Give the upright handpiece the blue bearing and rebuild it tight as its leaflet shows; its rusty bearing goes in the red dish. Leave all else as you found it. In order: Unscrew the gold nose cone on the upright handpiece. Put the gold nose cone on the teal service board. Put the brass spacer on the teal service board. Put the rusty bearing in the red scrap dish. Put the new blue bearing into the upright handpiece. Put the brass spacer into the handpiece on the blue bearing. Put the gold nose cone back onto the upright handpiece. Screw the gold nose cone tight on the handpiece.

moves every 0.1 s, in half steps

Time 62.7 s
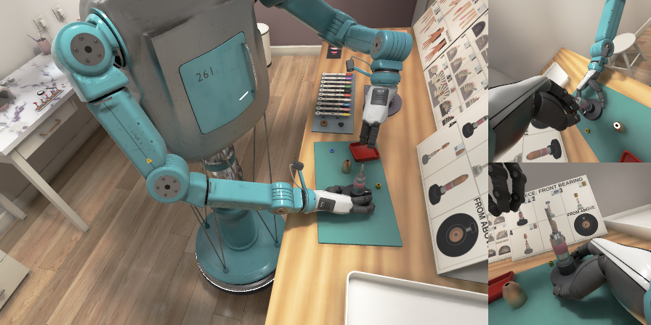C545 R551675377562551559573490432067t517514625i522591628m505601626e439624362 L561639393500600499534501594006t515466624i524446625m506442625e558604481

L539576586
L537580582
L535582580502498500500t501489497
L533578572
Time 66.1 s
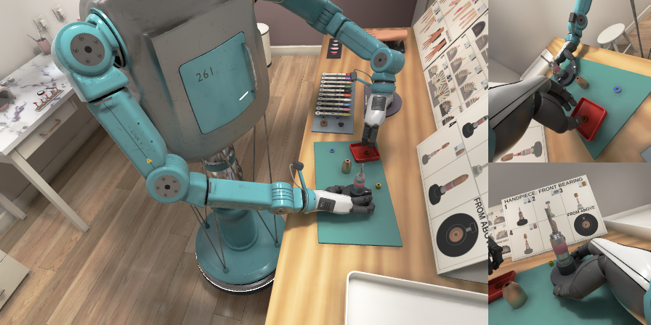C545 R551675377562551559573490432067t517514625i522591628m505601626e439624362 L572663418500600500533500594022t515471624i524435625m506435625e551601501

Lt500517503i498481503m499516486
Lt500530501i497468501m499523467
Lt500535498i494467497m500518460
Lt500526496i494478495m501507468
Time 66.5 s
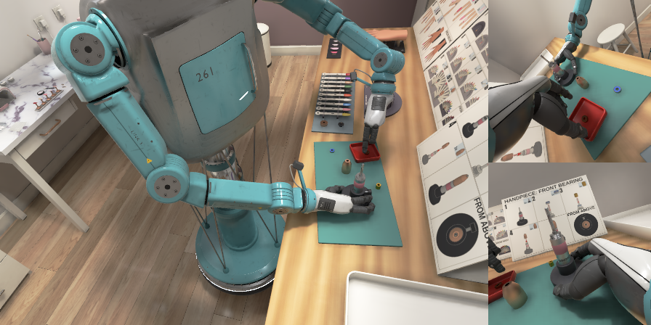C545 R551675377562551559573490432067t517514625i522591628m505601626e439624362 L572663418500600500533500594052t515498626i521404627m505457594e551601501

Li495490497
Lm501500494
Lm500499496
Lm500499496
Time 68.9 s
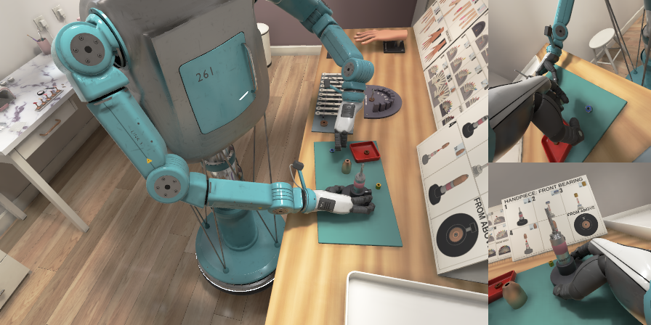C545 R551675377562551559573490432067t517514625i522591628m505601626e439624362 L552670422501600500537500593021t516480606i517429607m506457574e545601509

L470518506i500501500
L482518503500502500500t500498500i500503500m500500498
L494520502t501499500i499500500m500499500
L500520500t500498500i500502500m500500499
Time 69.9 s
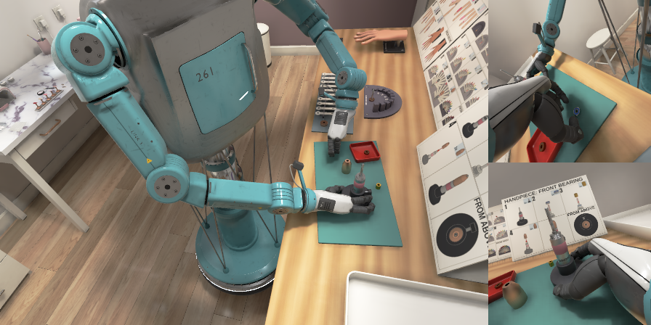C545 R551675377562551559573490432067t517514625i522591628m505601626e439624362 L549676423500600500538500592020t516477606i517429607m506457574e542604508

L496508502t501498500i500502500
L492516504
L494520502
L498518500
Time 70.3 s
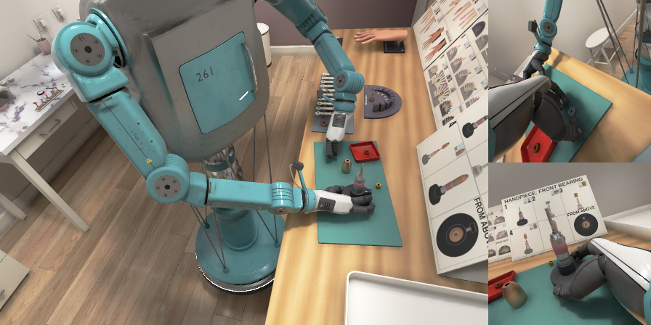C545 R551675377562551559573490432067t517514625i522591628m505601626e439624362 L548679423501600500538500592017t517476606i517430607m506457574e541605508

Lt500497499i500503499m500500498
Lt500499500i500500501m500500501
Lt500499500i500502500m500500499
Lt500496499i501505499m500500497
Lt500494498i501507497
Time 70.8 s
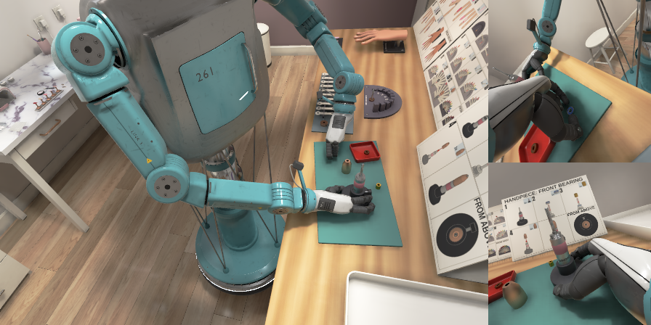C545 R551675377562551559573490432067t517514625i522591628m505601626e439624362 L548680423501600500538500592013t517473606i517433607m506457573e541605508

Lt501494498i501506498m500500497
Lt500501502i500500502m500500503
Lt500500502i500502503m500500504
Lt500499502i500503502
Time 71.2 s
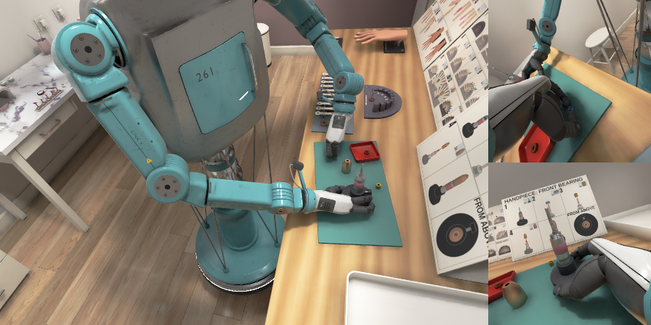C545 R551675377562551559573490432067t517514625i522591628m505601626e439624362 L548680423501600500538500592008t517470606i518437607m506457573e541605508

Lt500496500i500504500
Lt500496500i500505500
Lt500498500i500501500
Lt500499499i500502499
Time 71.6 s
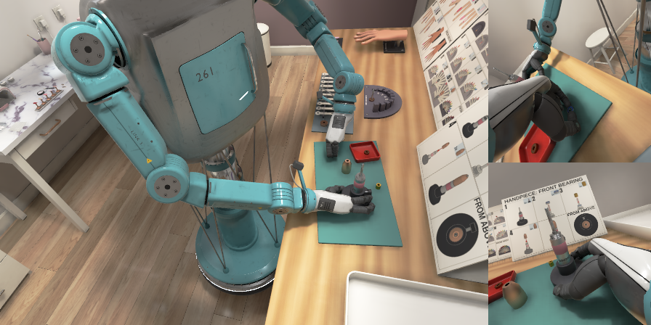C545 R551675377562551559573490432067t517514625i522591628m505601626e439624362 L548680423500600500538500592004t517467607i518440608m506457574e541605508

Lt501496497i501505497m500500497
L500500500t501494496i501507496
L500482500t501494497m500500497
L500462500t500493498i501507497m500500497
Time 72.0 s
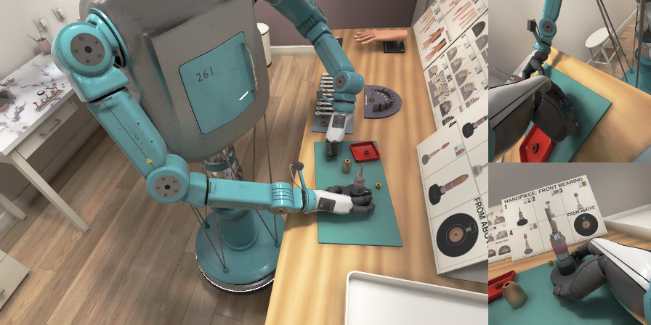C545 R551675377562551559573490432067t517514625i522591628m505601626e439624362 L548678423501600500538500592003t518467606i518441607m506457571e541605508

L502452494m500500497e509486509
L503448482m500500497e510492499
L507442453t501493497m500500497e514508475
L511436425500498500500
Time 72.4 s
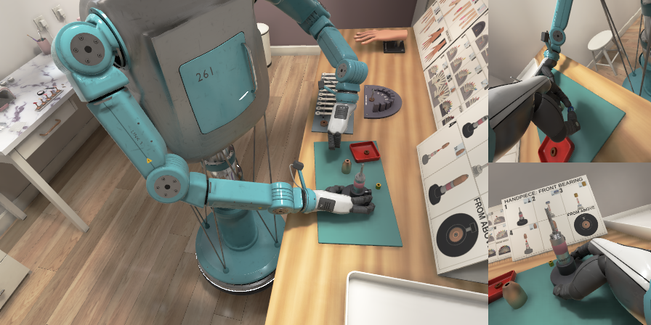C545 R551675377562551559573490432067t517514625i522591628m505601626e439624362 L548667419501600500538500592003t517467607i518441608m506457567e544603507

L512432407m500500497
L514430403500498502500
L514428401
L514428401498498500500m500499498
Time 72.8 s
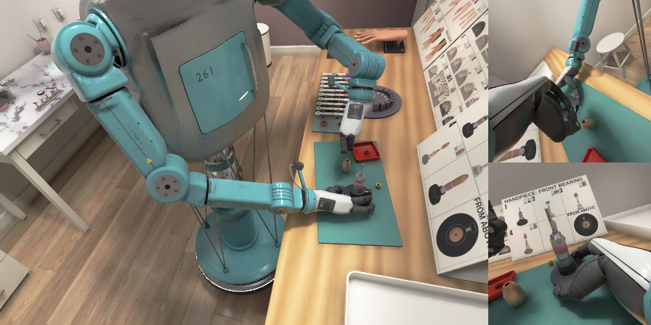C545 R551675377562551559573490432067t517514625i522591628m505601626e439624362 L551652398500600500537500593003t518467607i518441608m506457565e550609489

L514430401
L512440407500498500500
L509466423500498500500
L506494443
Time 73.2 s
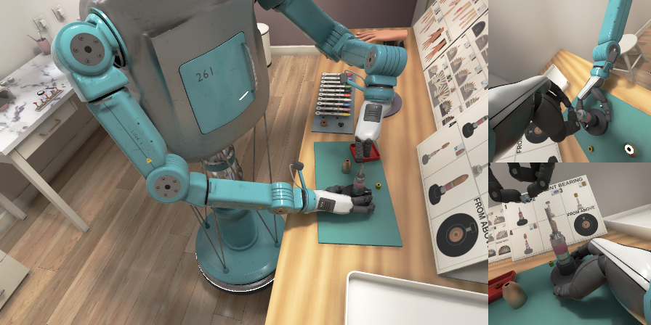C545 R551675377562551559573490432067t517514625i522591628m505601626e439624362 L554640379500600500535500594003t518467607i518441608m506456563e554609469

L504514472
L501520492
L500514500
hold
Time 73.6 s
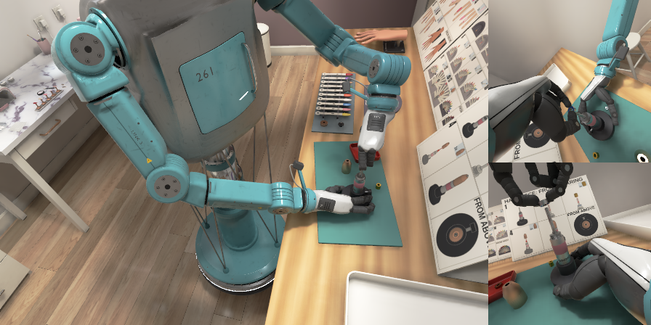C545 R551675377562551559573490432067t517514625i522591628m505601626e439624362 L554643375500600500535500594003t518467607i518441608m506456563e554610465

hold
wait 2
L502502500
hold
hold
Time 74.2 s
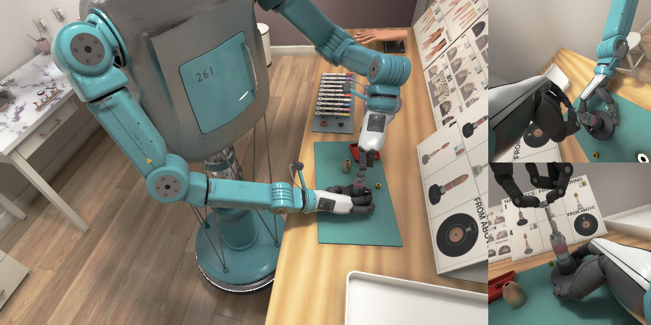C545 R551675377562551559573490432067t517514625i522591628m505601626e439624362 L554643375500600500535500594003t518467607i518441608m506456563e554610465

hold
L502504500
L502508500
L500510498
L500510498
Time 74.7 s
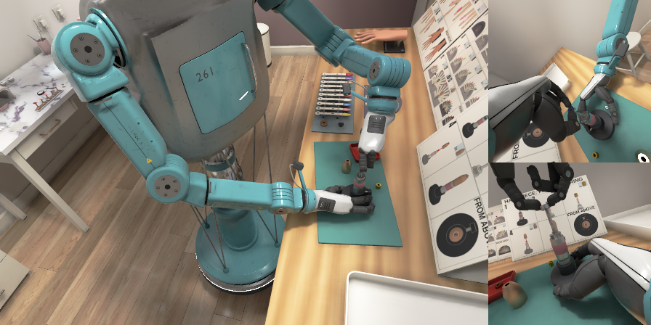C545 R551675377562551559573490432067t517514625i522591628m505601626e439624362 L554645375500600500535500594003t518467607i518441608m506456563e553610465

L500506500
hold
hold
L500516500
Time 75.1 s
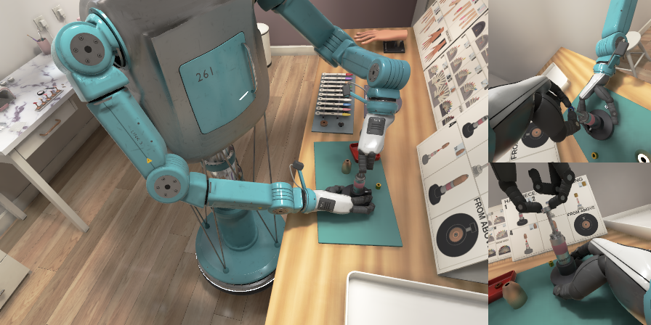C545 R551675377562551559573490432067t517514625i522591628m505601626e439624362 L554645375500600500535500594003t518467607i518441608m506456563e553611465

L500530500
L500534500
L500534500
L500528500
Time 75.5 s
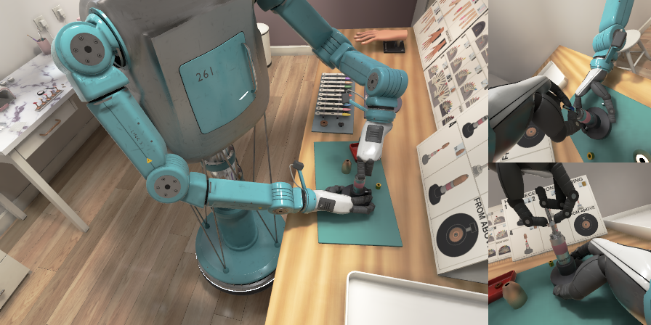C545 R551675377562551559573490432067t517514625i522591628m505601626e439624362 L554652375500600500535500594003t518467607i518441608m506456563e551612466

L500518500
hold
hold
L500500500
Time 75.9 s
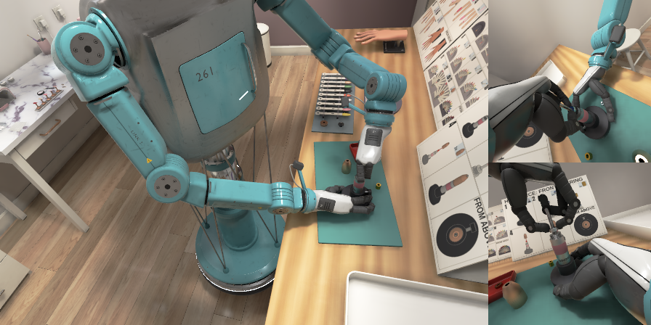C545 R551675377562551559573490432067t517514625i522591628m505601626e439624362 L554654375500600500535500594003t518467606i518441608m506456563e551613466

hold
hold
hold
L500504500t500496498i501504498
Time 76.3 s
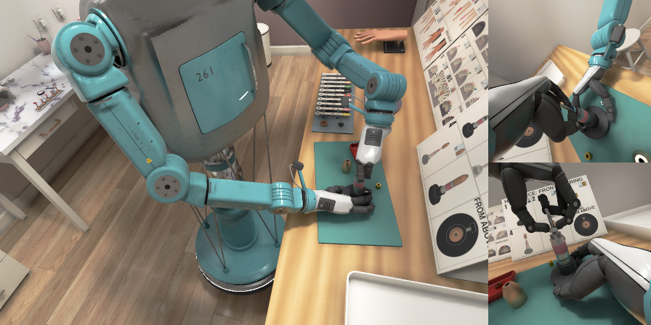C545 R551675377562551559573490432067t517514625i522591628m505601626e439624362 L554654375500600500535500594003t518467607i518441608m506456563e551612466

Lt500499500i500501500
L500506500t500501500i500499500
L502502500t500502500i500498500
L500480500t500503501i500497500
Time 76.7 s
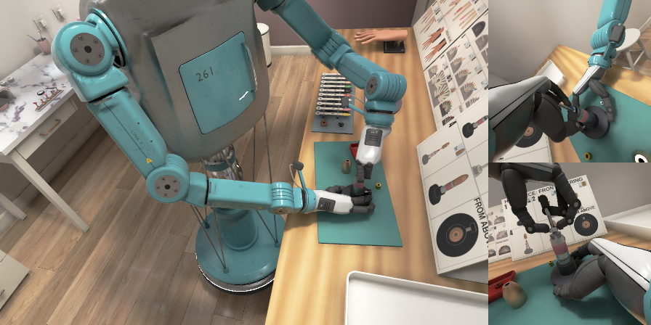C545 R551675377562551559573490432067t517514625i522591628m505601626e439624362 L554654375500600500535500594005t518468606i518440608m506456563e551613466

L502456500500498500500t500504501i500497500
L506448502500492500500t500507501i499492500m500501503
L514462507500484500500t500507500i499492500m500500506
L531512514500464500500t499505499m500500507
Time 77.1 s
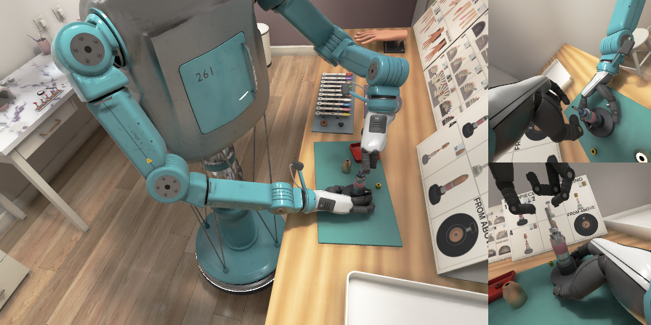C545 R551675377562551559573490432067t517514625i522591628m505601626e439624362 L557645376500600499526500597016t518476607i517432608m506456567e553611467

L547566521500444502500m500500506
L556594527500434500500m500500505
L556594527500434500500m500500504
L548584523500444500500
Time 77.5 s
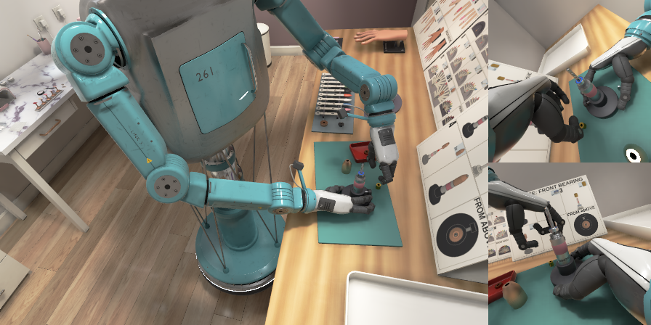C545 R551675377562551559573490432067t517514625i522591628m505601626e439624362 L568664381499600500480500598018t517477606i517430608m506456573e545616474

L535572518500456498500
L519554511500474498500
L506538504
L502522500
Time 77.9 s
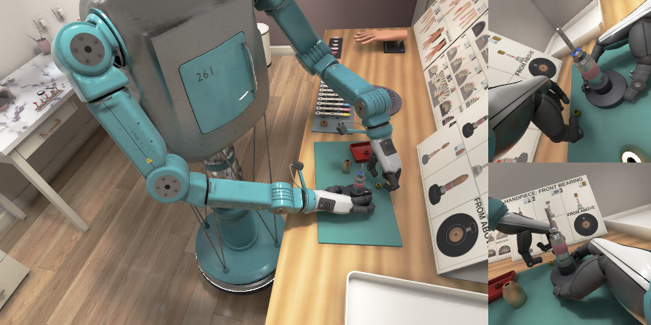C545 R551675377562551559573490432067t517514625i522591628m505601626e439624362 L572674383499600500465500594018t517477606i517430608m506456574e540620474

hold
hold
hold
hold
L500512498t501495500i500504499
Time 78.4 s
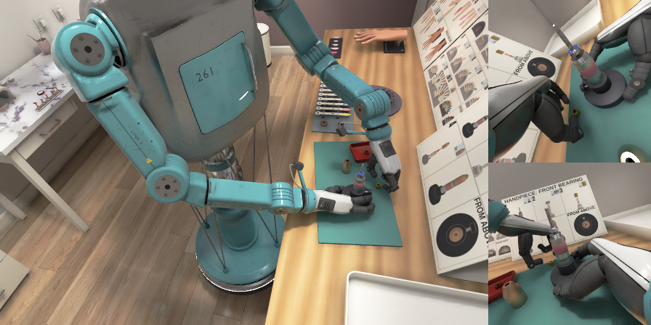C545 R551675377562551559573490432067t517514625i522591628m505601626e439624362 L572674383500600500465500594018t517477606i517430608m506456574e539620474

L500522498t500498500i500503499
L500524498i500502500
L502522500t500501500
Lt500498499i500503499m500500499
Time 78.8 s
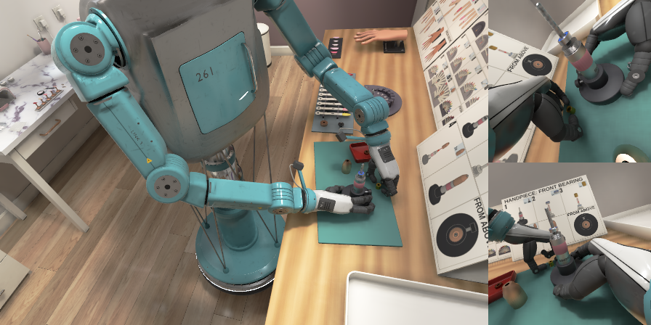C545 R551675377562551559573490432067t517514625i522591628m505601626e439624362 L572679383500600500465500594015t517475606i517433608m506456574e539621472

L500504498t500499500i500501500m500500501
Lt500498500i500503499m500500499
Li500500501m500500501
Lt500498500i500502500m500500499
Lt501499500i500499500m500500501
Lt500498500i500503500
Lt501496500i501505500
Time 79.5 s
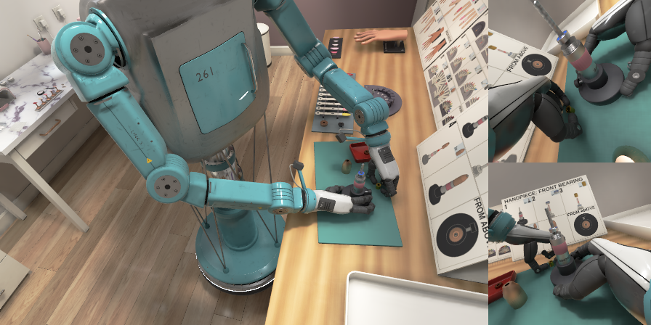C545 R551675377562551559573490432067t517514625i522591628m505601626e439624362 L572679383500600500465500594010t517471606i518435607m506456574e538621472

Lt500496500
Lt500496500i500505500
Li500505500
Lt500498500i500505500
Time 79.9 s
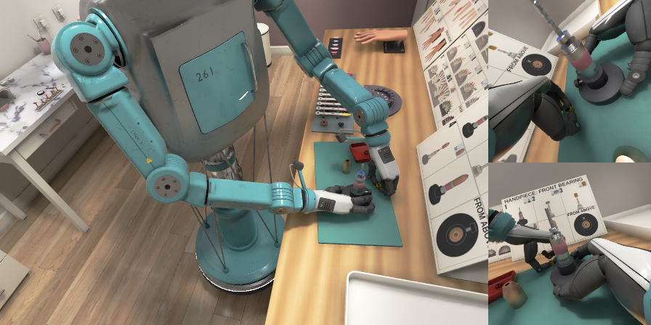C545 R551675377562551559573490432067t517514625i522591628m505601626e439624362 L572679383500600500465500594003t517467606i518441608m506456574e538621472

Lt500501500i500503500
Lt500500499i500502499m500500499
Lt501496498i501504497m500500497
Lt501493497i501505496
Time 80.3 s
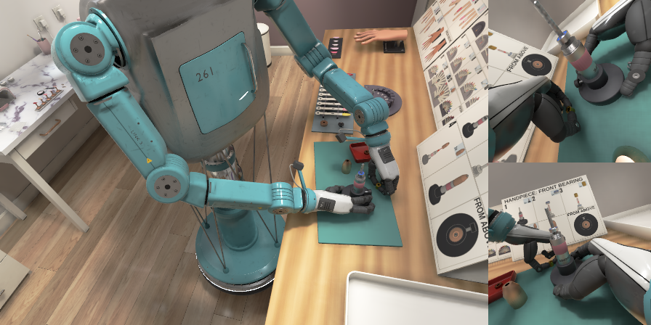C545 R551675377562551559573490432067t517514625i522591628m505601626e439624362 L572679383500600500465500594002t517467606i519443608m506456573e538621472

L500498500t501494497m500500497
L500482500t500493497i501507497m500500497
L500464500m500500497
L498454500500504500500m500500497
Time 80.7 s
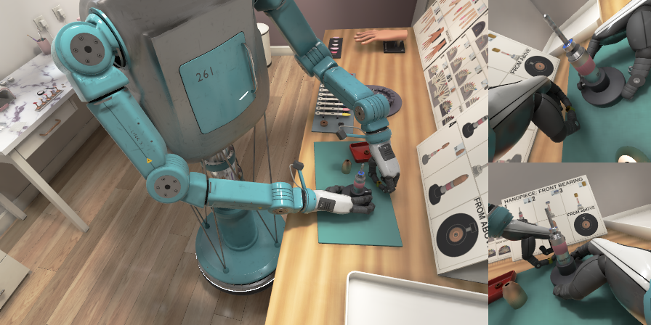C545 R551675377562551559573490432067t517514625i522591628m505601626e439624362 L571676383500600500465500594001t518466606i518443608m507456569e539620473

L494448498500512500500t501494497m500500497
L483430491500528500500
L473414486502544500500m500500497
L465404482502556500500
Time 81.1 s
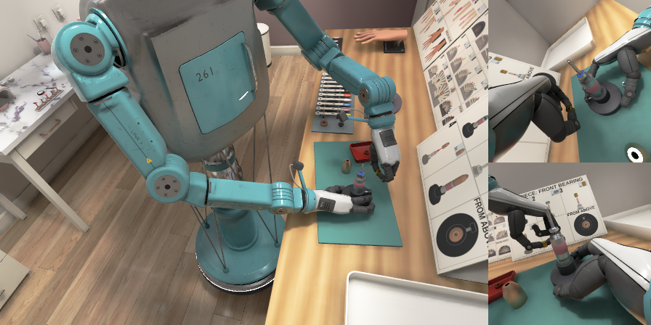C545 R551675377562551559573490432067t517514625i522591628m505601626e439624362 L568661381500600500484500599001t518466606i518443608m507456566e546616474

L461400482500560502500m500500497
L457410481500556502500
L453428479500548502500
L457460479500536502500m500499499
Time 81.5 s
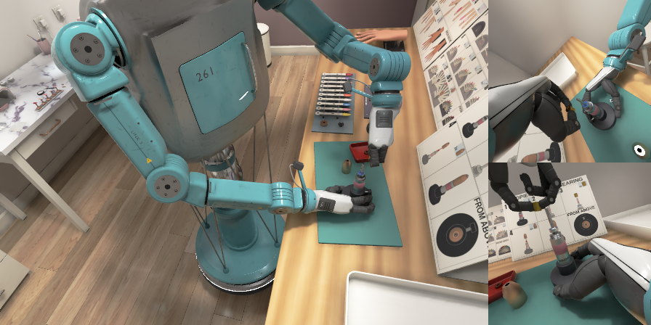C545 R551675377562551559573490432067t517514625i522591628m505601626e439624362 L559642377500600500524500597001t518466606i518443608m507456563e555609469

L467490484500526500500
L481510491
L494516496500504502500
hold
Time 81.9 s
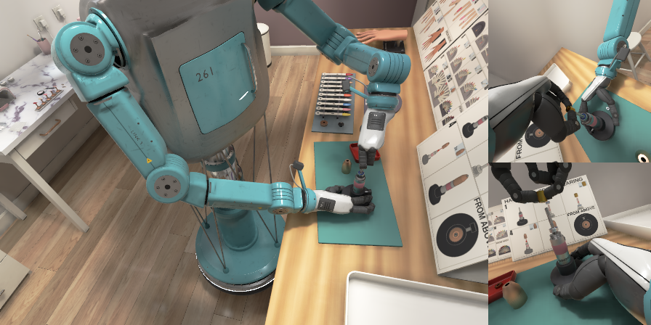C545 R551675377562551559573490432067t517514625i522591628m505601626e439624362 L554642375500600500535500594001t518466606i518443608m507455563e555609465

L502506500
hold
hold
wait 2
L502500498
